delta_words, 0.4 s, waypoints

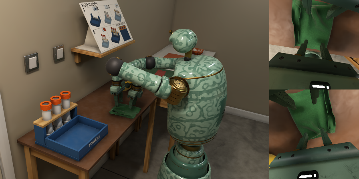R -50 749 1415, 11 99 -4, -43 1 -90, 43. L 37 745 1381, -12 99 10, 43 -3 90, 43. Base. Camera 805, 3 42 91, 100 -7 0

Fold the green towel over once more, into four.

R left 28 down 6 near 69 tipaway 2 tipright 1 L left 28 down 7 near 61 tipaway 3 tipright 1 B500500500
